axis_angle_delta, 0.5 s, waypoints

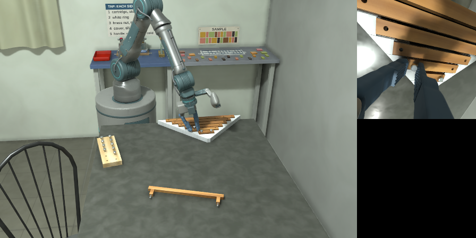R 495 168 790, 10 22 -97, 41 88 24, 19. Base. Camera 1700 -596 1584, -78 43 -46, 48 88 0

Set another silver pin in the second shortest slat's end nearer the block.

position: 0.0 0.0 1.6; rotation: 0.04 0.51 -0.86 0.6; gripper: 1.9
base: 0.0 0.0 0.0
